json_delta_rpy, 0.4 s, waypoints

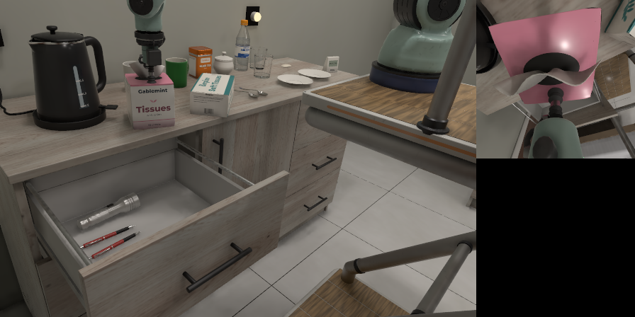R 723 384 344, 0 0 -100, -27 -96 0, 0. Camera -45 849 602, 61 -64 -47, -70 -71 7

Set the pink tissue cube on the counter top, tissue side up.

{"arm": {"position": {"x": 0.8, "y": 0.5, "z": -0.3}, "rotation": {"roll": 0.0, "pitch": 0.0, "yaw": 0.1}, "grip": 1.00}}
